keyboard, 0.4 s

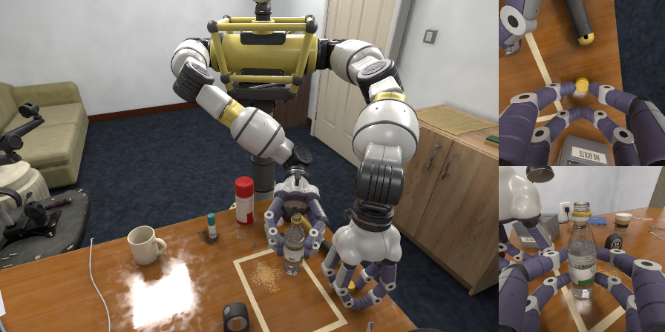R 120 633 581, -14 27 -95, -99 0 14, 49, tips 29 -36 234, 29 38 234, -29 38 234, -29 -36 234. L 271 692 471, 1 100 -8, 99 0 11, 24, tips 29 25 233, 29 -25 233, -29 -10 233, -29 9 233. Camera 721, -1 53 85, 100 1 0

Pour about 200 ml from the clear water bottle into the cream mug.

R> x15 L> f4 x15
